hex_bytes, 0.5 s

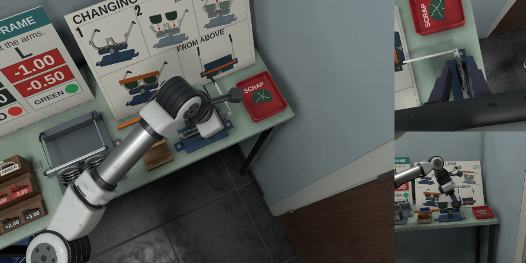R 54 784 294, 38 91 18, 42 0 -91, 30. Camera 880, 1 95 31, 100 -1 0

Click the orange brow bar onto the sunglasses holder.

8567F5726800800800B63
